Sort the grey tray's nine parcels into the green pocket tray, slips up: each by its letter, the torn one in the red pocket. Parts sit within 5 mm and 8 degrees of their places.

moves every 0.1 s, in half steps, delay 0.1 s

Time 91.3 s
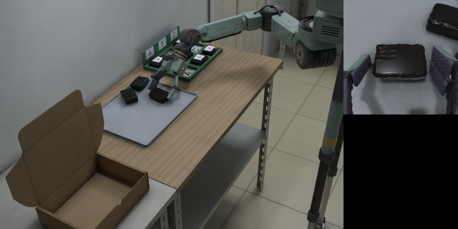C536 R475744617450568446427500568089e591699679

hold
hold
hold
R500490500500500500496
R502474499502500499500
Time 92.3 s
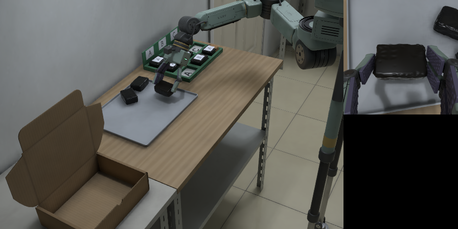C536 R483734615463582456424500564076e588681678

R591498473560482454500e433412449
R592498475561484455500e422460452
R591500473565484458500e410490450
R594502471567482459500e400502442
R593504472568482461500e399488424
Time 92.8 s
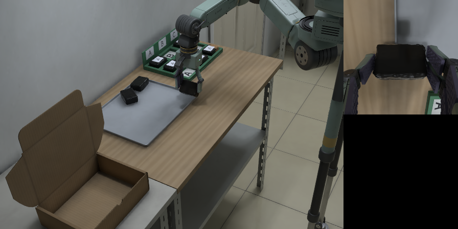C536 R506733608502600504415500552076e571662666

R591510473567484464500e400476408
R587520475564484467500e406472395
R570532480550486476500e422482403
R541542489529492487500
R518542496515498494500
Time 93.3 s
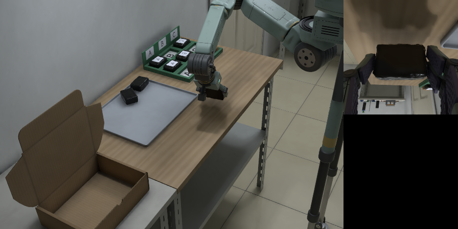C536 R528737601524578558408500539076e548657643

R505530498
R501516497
hold
hold
hold
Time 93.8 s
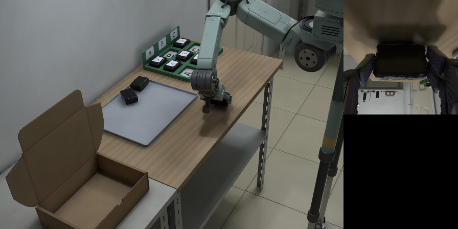C536 R530743601526573563407500538076e543660639

R500500500500500500513
hold
hold
hold
hold
hold
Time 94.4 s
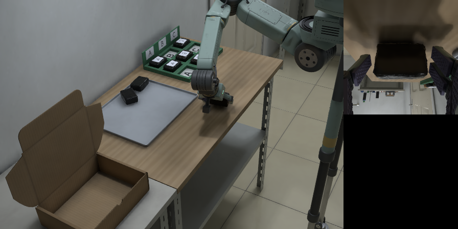C536 R530743601526573563407500538089e543660639

R501490502496500502500
R501474502493500503500
R501458502482500508500
R502448504468502512500
R501454506461518520500
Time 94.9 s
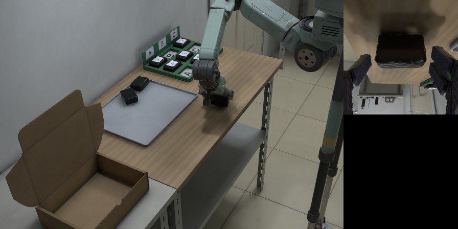C536 R530737601522580556407500538089e547657643

R501476508460544522500e585526594
R502492510463572525500e582550591
R500500511468592527500
R502500510480604524500e578524557
R502500505490604513500e553530540
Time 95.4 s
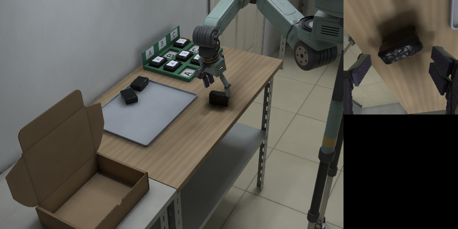C536 R531732603519597515442499581089e570660665

R500500504497606503500
R499500507500606500500e540496517
R501500508500606500500e540516522
R503500507500606500500e545516522
R502502505496606495500e551502517
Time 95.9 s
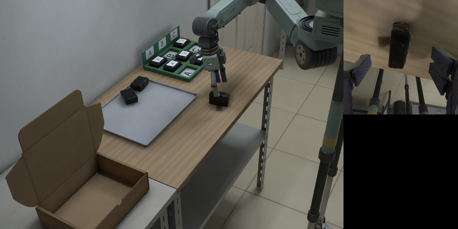C536 R531732605519598493534500594089e582664672

R503500507490606487500
R504502509477604482500
R502502510462604479500
R505504511451606484500
R507504510447604493500
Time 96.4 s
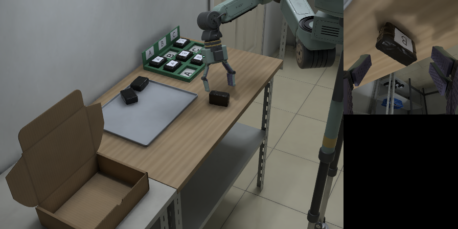C536 R532732607513592463594501535089e600667677

R509508509444592501500e662586509
R508516508447570508500e647608496
R504532505455544511500
R503546503468520512500
R503544501482504508500
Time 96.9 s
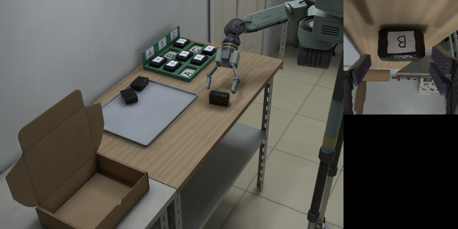C536 R533736609473565429593500464089e636689679

R500530500
R500516500
hold
hold
hold
R502500499500500500484
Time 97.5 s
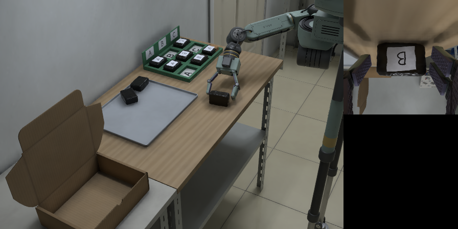C536 R533743609469558424593500463089e640699678

hold
hold
hold
hold
hold
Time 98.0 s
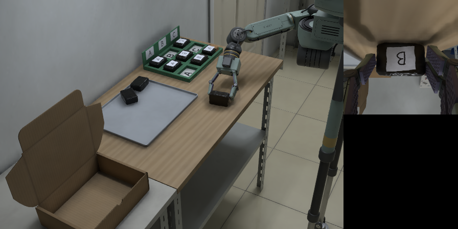C536 R534743609469558424593500462076e640699678

R498494501500500500496
R499480503
R491456519509492496500
R475428546521480493500
R457424571535468489500
R444440595545458489500
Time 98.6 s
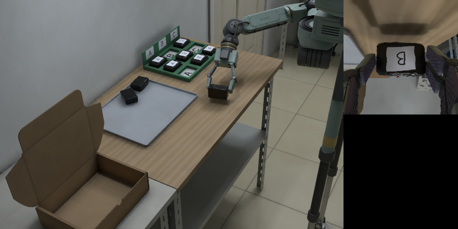C536 R533737612473561426594500466075e634691679

R437466604551454493500
R435482610556452497500
R436492612558450503500
R439498610555452506500
R441500614558452512500
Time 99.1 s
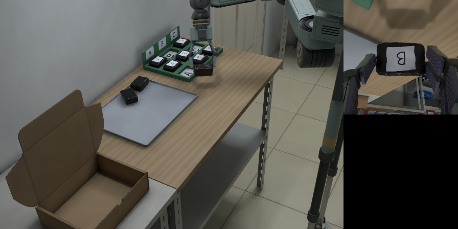C536 R516726640503591458600500509075e604669679

R444500610556452517500
R443498613555452521500
R444500615553452525500
R444502616551450530500
R446504616548450534500
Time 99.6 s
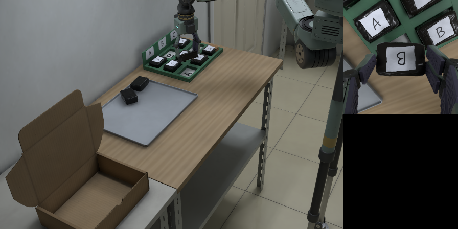C536 R501725668497600505587500550075e593662674

R448512615543452538500
R451526611538452542500
R461532594531460536500
R474530564520472526500
R486520532511484515500
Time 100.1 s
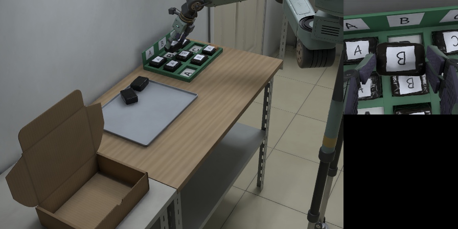C536 R488730696459586530559500581075e604669678

R496510515
hold
R500500500
hold
hold
R496504502
